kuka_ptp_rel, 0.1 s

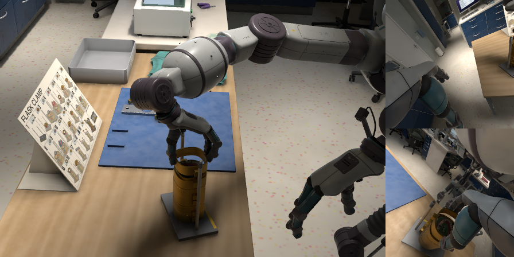R joints 129 -8 -108 44 133 -115 -144, 745 148 221, 0 2 -100, -95 -30 -1, 80, tips 21 9 153, 33 109 155, 9 109 155. L joints 83 111 -38 136 81 -73 58, 476 491 322, 1 0 -100, -92 -39 -1, 119, tips 22 14 152, 30 -130 154, 6 -130 154. Torso joints 434. Base. Camera 792 1243 1019, -4 -84 -54, -100 2 4

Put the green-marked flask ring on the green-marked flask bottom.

R: PTP_REL {A1 -0.36, A2 0.06, A3 0.33, A4 0.05, A5 -0.47, A6 0.04, A7 0.08}
R: GRIP(65.3)
